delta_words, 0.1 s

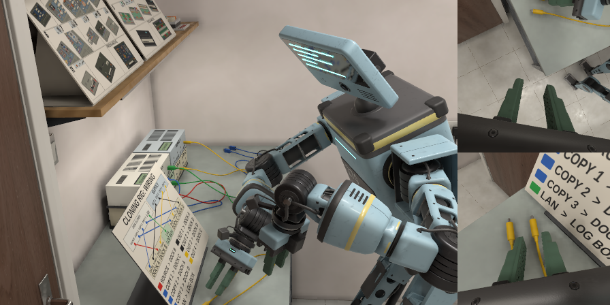R -77 854 1180, -55 72 -42, -75 -21 63, 23. L 67 677 1008, -21 96 20, 71 0 71, 29. Base. Camera 900, -2 37 93, 100 5 0

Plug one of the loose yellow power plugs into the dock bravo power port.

R left 16 down 20 near 11 cw 1 L right 0 B500500500
